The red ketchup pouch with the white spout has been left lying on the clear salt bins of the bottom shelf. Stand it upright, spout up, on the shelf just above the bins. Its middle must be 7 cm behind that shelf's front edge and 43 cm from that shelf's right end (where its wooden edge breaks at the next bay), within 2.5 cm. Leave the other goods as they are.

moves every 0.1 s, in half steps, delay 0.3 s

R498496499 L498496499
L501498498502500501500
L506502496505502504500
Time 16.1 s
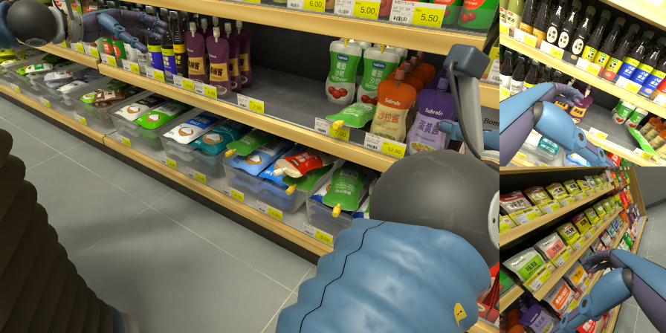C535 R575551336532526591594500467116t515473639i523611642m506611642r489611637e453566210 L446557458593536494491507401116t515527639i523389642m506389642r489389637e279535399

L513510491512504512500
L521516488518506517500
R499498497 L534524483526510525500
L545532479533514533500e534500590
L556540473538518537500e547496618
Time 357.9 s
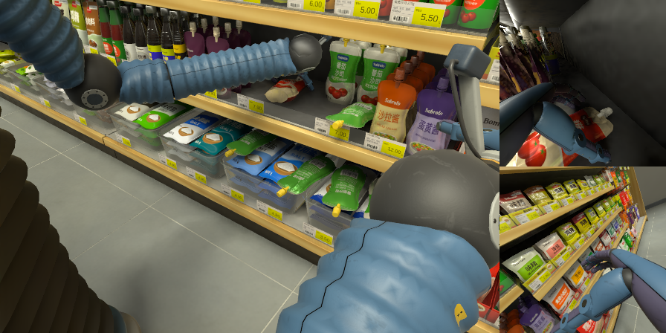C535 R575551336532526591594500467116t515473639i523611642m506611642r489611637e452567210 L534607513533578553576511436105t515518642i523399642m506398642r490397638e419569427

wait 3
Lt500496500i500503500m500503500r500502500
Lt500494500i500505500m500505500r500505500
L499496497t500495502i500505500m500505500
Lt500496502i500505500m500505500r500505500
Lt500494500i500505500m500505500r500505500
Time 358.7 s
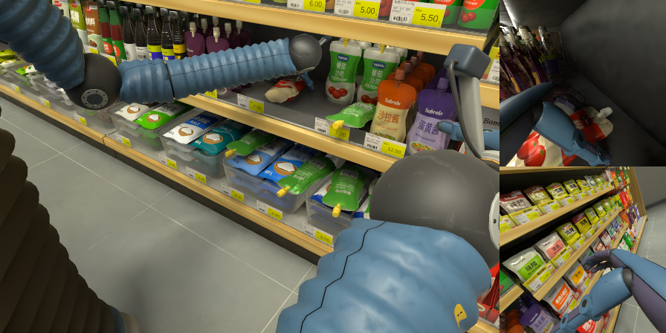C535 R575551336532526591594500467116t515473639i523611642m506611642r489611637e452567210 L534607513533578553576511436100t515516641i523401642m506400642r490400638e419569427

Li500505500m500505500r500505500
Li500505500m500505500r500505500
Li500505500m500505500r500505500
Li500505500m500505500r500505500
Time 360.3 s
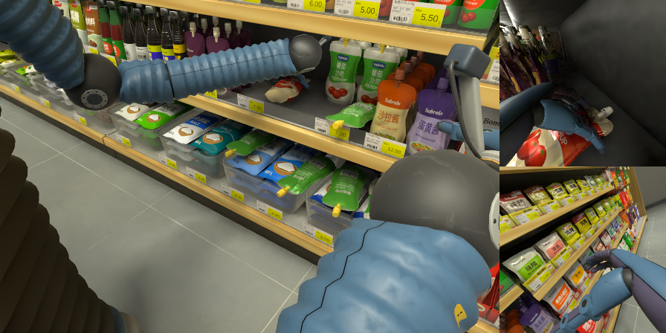C535 R575551336532526591594500467116t515473639i523611642m506611642r489611637e452567210 L534607513533578553576511436063t515501642i523425642m506421643r489426638e419569426

Lt500495501i500506500r500505500
Lt501500500i500507499m500506499r500505500
Li500507499m500507499r500505500
Li499507499m500507499r500505500
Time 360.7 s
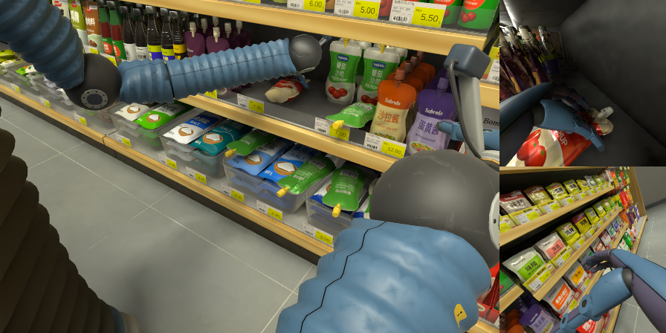C535 R575551336532526591594500467116t515473639i523611642m506611642r489611637e452567210 L534607513533578553576511436058t515500643i523429643m506425643r489432638e419569427

Li499506500m500507499r500505500
Lt499500500i500505500m500507499r500506500
Li500506500m500507499r500506500
Li500506500m500507499r500506499
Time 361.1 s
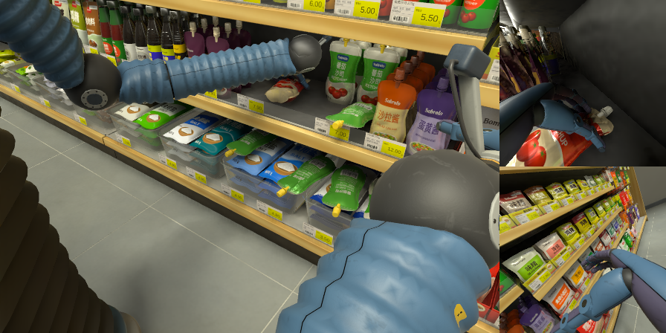C535 R575551336532526591594500467116t515473639i523611642m506611642r489611637e452567210 L534607513533578553576511436054t515501643i523436642m506428643r489438638e419569427

Lt501500500i499506499m500508498r500507499
Li500507499r500506499
Li500507499m500508499r500506500
Lt500499500r500506500
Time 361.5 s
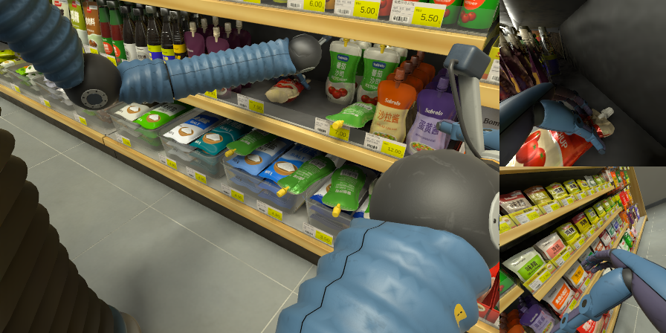C535 R575551336532526591594500467116t515473639i523611642m506611642r489611637e452567210 L534607513533578553576511436052t514503642i523441643m506432644r489443638e419569427

Lt500499500i499507499m500507499r500506499
Li499507499m499508498r500507499
Lt500499500i499507499m499508498r500507499
Lt500499500i499507499m500508498
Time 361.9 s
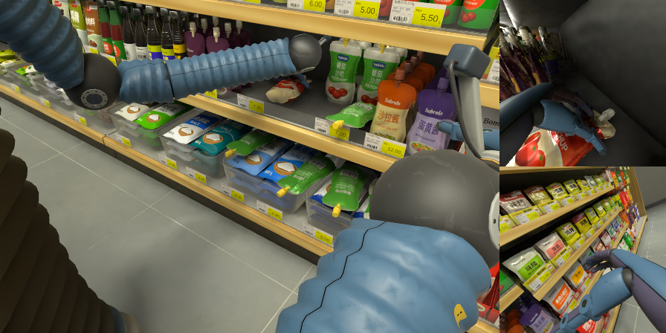C535 R575551336532526591594500467116t515473639i523611642m506611642r489611637e452567210 L534606513533578553576511436049t515505642i524446643m507437644r489448638e419569427

Li499507499m500507499r500507499
Lt500499500i499507499m500507499
Lt501497501i499503499m500503498r501502499
Lt501489503i498506497m500505497
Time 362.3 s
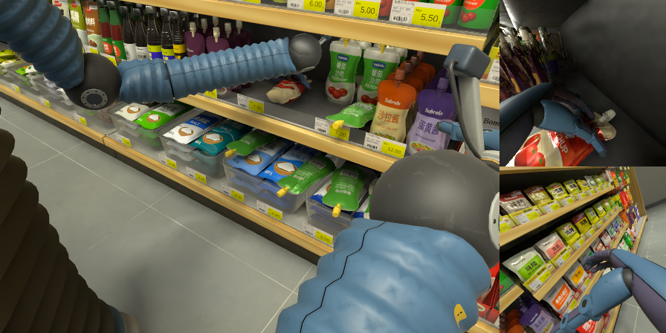C535 R575551336532526591594500467116t515473639i523611642m506611642r489611637e452567210 L534606513533578553576511436046t514507641i524452643m506441643r489452638e419569427

Lt501482504i497509495m500506496
Lt500480505i497510495m499507497
Lt501483503m499507497r500502500
L500500500t501484502i498509496m499508497r500504500
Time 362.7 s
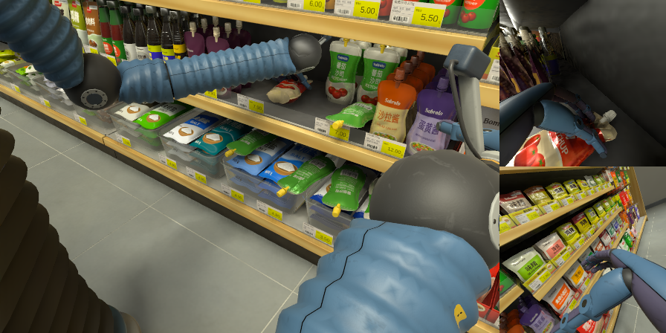C535 R575551336532526591594500467116t515473639i523611642m506611642r489611637e452567210 L534606513533578553576511436042t515506642i523455643m506443643r490454638e419569427

Lt501486502
Lt501486503i498509497m500509498r500505499
Lt501486502m500509498
Lt501485502
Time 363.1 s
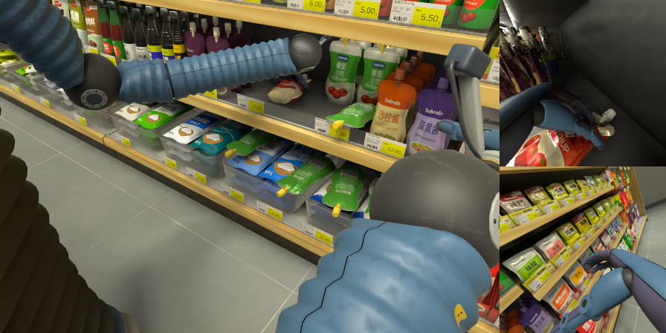C535 R575551336532526591594500467116t515473639i523611642m506611642r489611637e452567210 L534606513533578553576511436029t515496644i522459641m506446642r490454638e419569427

Lr500504498
Lt501485502m500508497
Lt501485502
Lr501504498
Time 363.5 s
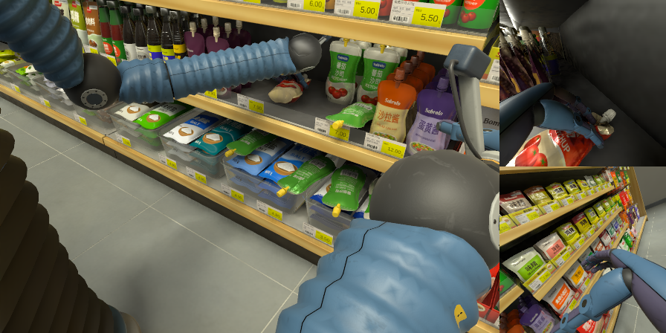C535 R575551336532526591594500467116t515473639i523611642m506611642r489611637e452567210 L534606513533578553576511436024t515495644i521462641m506449643r489455639e419569427

Lt500485502
hold
Lm499507497
hold
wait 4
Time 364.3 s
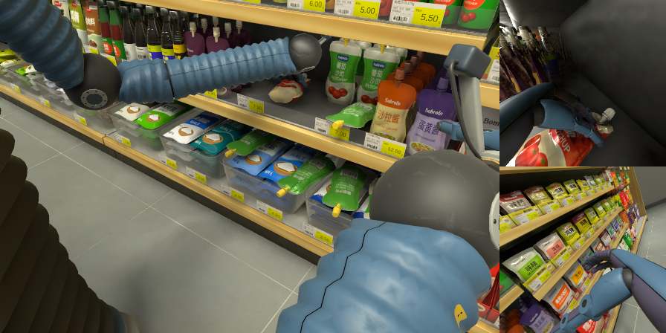C535 R575551336532526591594500467116t515473639i523611642m506611642r489611637e452567210 L534606512534578553576511436021t515493644i521464640m506452643r490455638e419569427

hold
L498500499
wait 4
L500498500
hold
hold
Lt501485502
hold
L498498499
hold
hold
L500498500t500486501
hold
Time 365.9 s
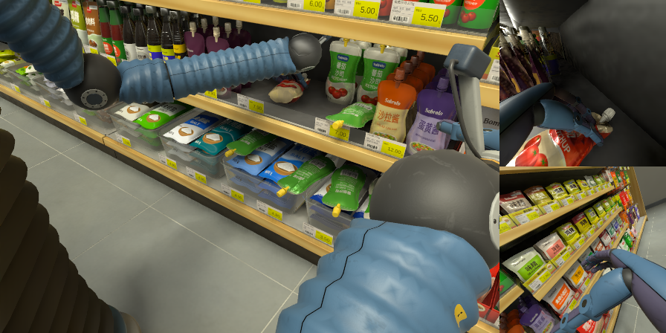C535 R575551336532526591594500467116t515473639i523611642m506611642r489611637e452567210 L534606512533578553576511436019t515492645i521464640m506452643r490455638e419569427

Lt500486501
Lt500486501m500507497
Lt500486501
L498498499
Lt500486502m500508497
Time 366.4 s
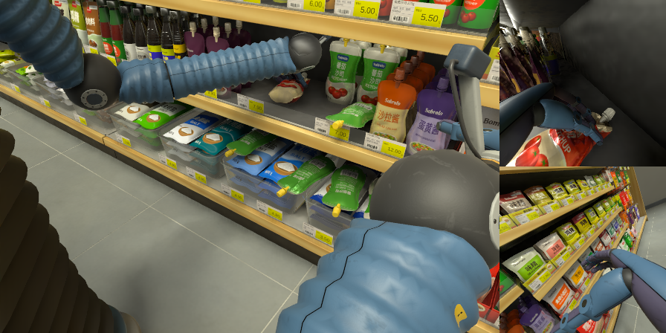C535 R575551336532526591594500467116t515473639i523611642m506611642r489611637e452567210 L534606512533578553576511436016t515490644i521465639m506453643r490455638e419569427

L500498500
Lt500486501
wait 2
Lt500486501
Lm499508496
hold
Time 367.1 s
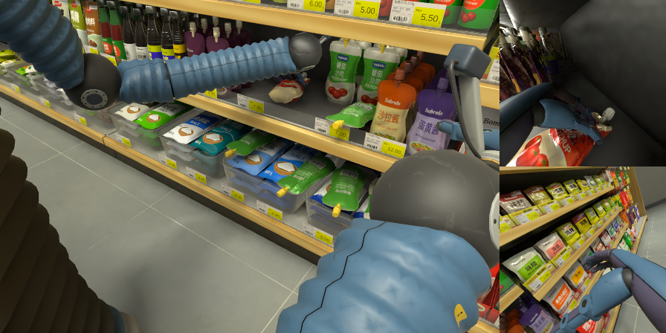C535 R575551336532526591594500467116t515473639i523611642m506611642r489611637e452567210 L534606512533578553576511436015t515489644i521465639m506454643r490455638e419569427

Lt500486501
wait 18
Lt500486501
hold
hold
hold
hold
hold
hold
hold
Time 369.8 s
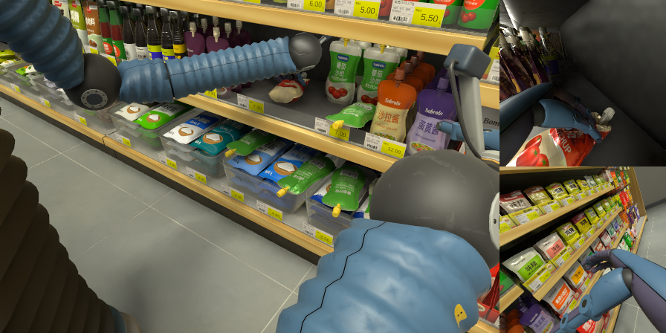C535 R575551336532526591594500467116t515473639i523611642m506611642r489611637e452567210 L534606512533578553576511436013t516487645i521465639m506454643r490455638e419569427

hold
Lt500487501m500508496
hold
hold
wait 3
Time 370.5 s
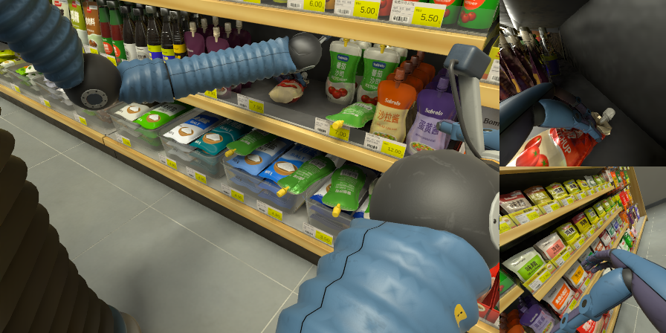C535 R575551336532526591594500467116t515473639i523611642m506611642r489611637e452567210 L534606512533578553576511436011t516486645i520465639m506455643r490455638e419569427

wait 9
Lt500487501
hold
L499496497
L497492497503500497500
L497488497507500494500
L496482494510500492500e484504501
L493478492512500488500t500489501i500502499m500507497r500503498e479504502
L493476492515502487500t500495501i501500500m500506498
L493472490515502487500t500498500i501498501m500505498r500502499
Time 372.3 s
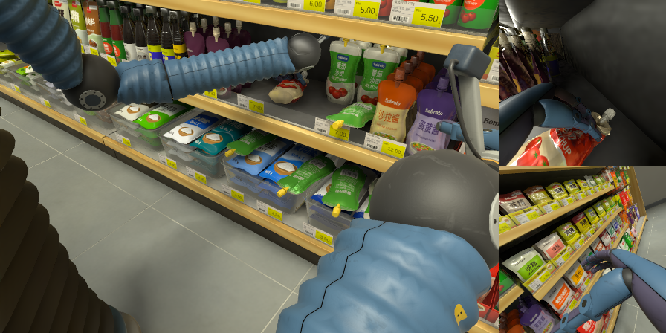C535 R575551336532526591594500467116t515473639i523611642m506611642r489611637e452567210 L534604512535575555576511436011t516486645i521465639m506455642r490456638e417570426

L492474488516500485500t500497500m499505498
L491474485516500485500t499495500i499500500
L491476485516500483500t500494501i499502499m499503499r500501500
L491478485516500483500t499501499i502496502m500499501r500500501
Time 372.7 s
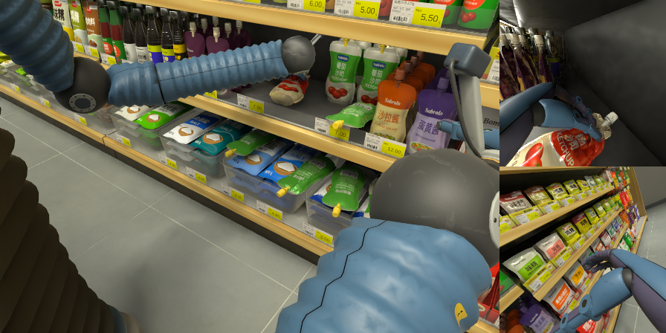C535 R575551336532526591594500467116t515473639i523611642m506611642r489611637e452567210 L533599511543566562576511436009t516484645i522464640m507458642r490457637e411572426

L494482489512500488500t500499499i502495502r500501500
Lt500498499i502492502m501494501r500496500
L498496499t500495500
L498496499t500495500
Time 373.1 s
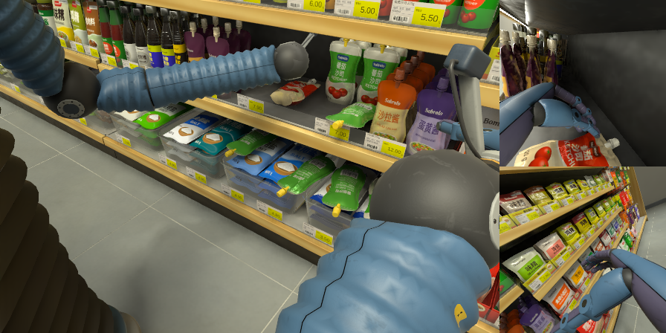C535 R575551336532526591594500467116t515473639i523611642m506611642r489611637e452567210 L532594508549553569577509437006t515482645i522462641m506461641r490458638e406573424

Lt500495500i500499500
Lt500495500
Lt500495500
Lt500495499i500492500m500492500r500493500
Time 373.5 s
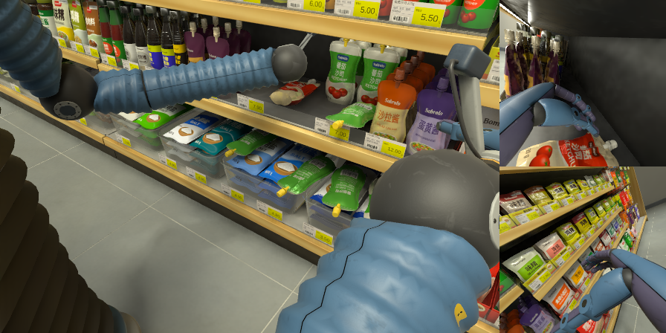C535 R575551336532526591594500467116t515473639i523611642m506611642r489611637e452567210 L532594508550552569578509438006t515476644i523455642m506456642r490454637e406574424

L501494498t500501500i500489500m500488500r500490500
L500494496t500506500i500487500m500487500r500490500
L501496494t499510500i500488500m500488500r500489500
L501496494t500511500i500489500m500489500r500488500
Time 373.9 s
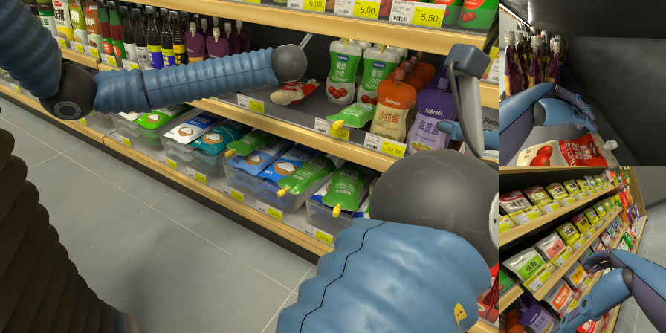C535 R575551336532526591594500467116t515473639i523611642m506611642r489611637e452567210 L532594508550552569578509438004t515470644i523451642m506451642r490450637e406574424

L501494494t500511500i500489500m500489500r500488500
L499494493503500499500t500512499i500489500m500490500r500488500
L499496493t500512499i500489500m500490500r500489500
L502496492t500512499i500490500m500490500r500489500
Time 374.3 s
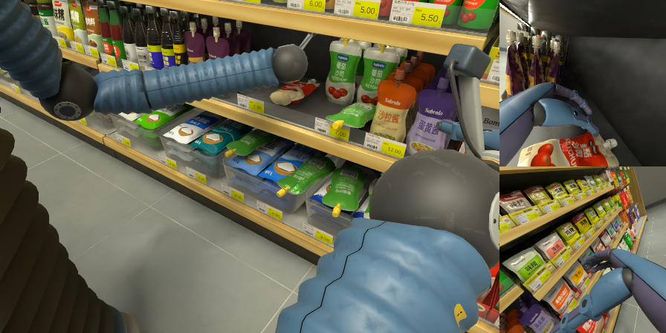C535 R575551336532526591594500467116t515473639i523611642m506611642r489611637e452567210 L532594507550552569578509438031t515481644i523435642m506435642r490435637e406574424

L502494492500498500500t500512498i500490500m500489500r500490500
L499494493t500511498i500490500m500489500r500489500
L499494493t500511498i500489500m499489500r500489500
L501496494t500511501i500489500m499489500r500489500
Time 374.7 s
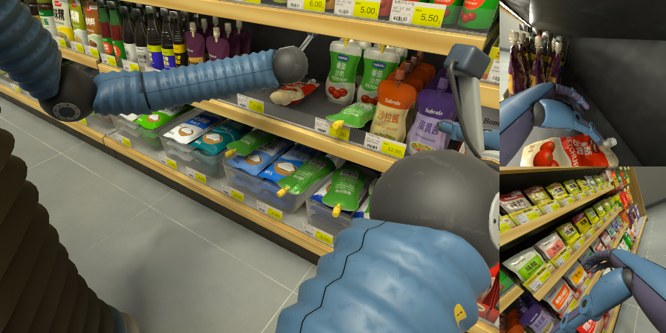C535 R575551336532526591594500467116t515473639i523611642m506611642r489611637e452567210 L532594506550551570578509438059t515496643i523421642m507422642r490420637e407574423

L501496494503500499500t500511499i500489500m500489500r500490500
L501496494t500510499i500489500m500490500r500490500
L499494493t500511498i500490500m500490500r500490500
L499494493t500510498i500490500m500490500r500490500
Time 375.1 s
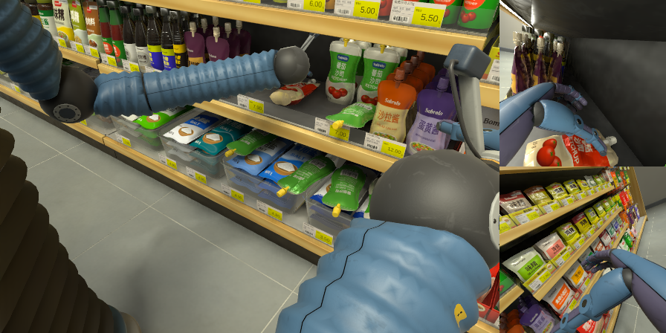C535 R575551336532526591594500467116t515473639i523611642m506611642r489611637e452567210 L532594505549551570578509438087t515509643i523407642m506407642r490406638e407574422

L500494491
L502494492
L501494494
L501496494503498499500
